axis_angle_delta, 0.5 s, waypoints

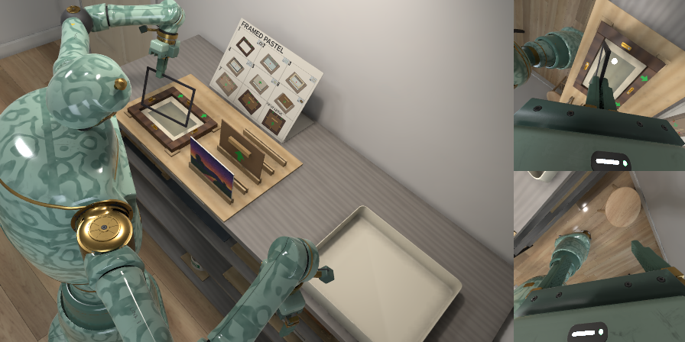R 362 -438 281, 0 1 -100, 1 -100 -1, 110. L 332 490 193, -26 -22 -94, 72 60 -34, 4. Base. Camera 85 -730 1162, 33 56 -76, 92 -36 13

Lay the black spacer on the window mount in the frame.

right position: 0.0 0.0 0.0
left position: 0.1 0.0 -1.6; rotation: 0.18 0.97 -0.17 0.5; gripper: 0.0
base: 0.0 0.0 0.0
